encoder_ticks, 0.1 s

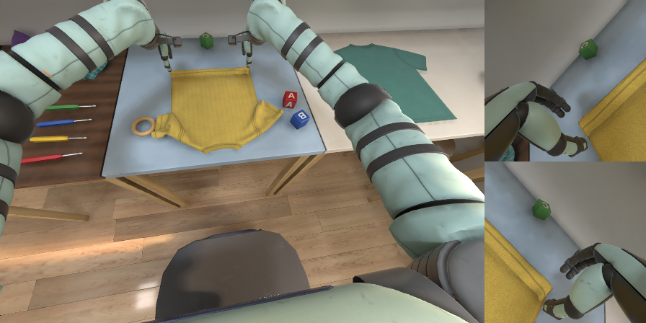R joints 86 33 -42 63 62 -84 64, 759 -121 77, 8 0 -100, 100 1 8, 43, tips 13 11 104, 18 67 105, 3 67 105. L joints 94 41 -64 65 72 -74 71, 758 136 78, 8 1 -100, -100 -1 -8, 42, tips 13 -12 105, 17 -66 105, 4 -67 105. Torso joints 120. Base. Head -9 49. Camera 222 -12 437, 40 -10 -91, -14 -99 5
3021,2418,1567,2763,2748,1095,2780,43,13,11,104,18,67,105,3,67,105,3118,2516,1318,2784,2873,1202,2856,42,13,-12,105,17,-66,105,4,-67,105,120,0,0,2048,1950,2602

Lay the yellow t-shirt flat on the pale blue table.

3008,2429,1569,2799,2752,1075,2801,43,13,11,104,18,67,105,3,68,105,3112,2530,1318,2818,2872,1188,2878,42,13,-11,105,17,-67,105,4,-67,105,120,7,0,2048,1950,2601
